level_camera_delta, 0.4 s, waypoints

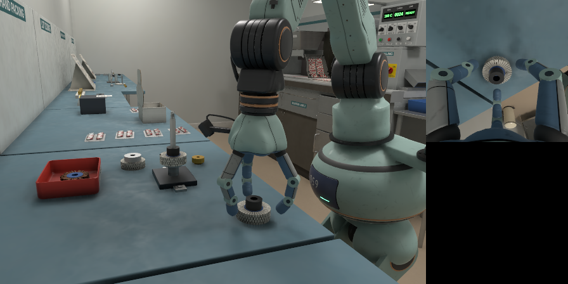R 72 233 505, 0 100 0, 80 0 59, 75, tips 0 -45 147, 40 23 147, -39 23 147. Base. Camera 264, 0 26 97, 100 -2 0

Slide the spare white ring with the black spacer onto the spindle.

R500514500500500500484t500509500i493496500m507496500
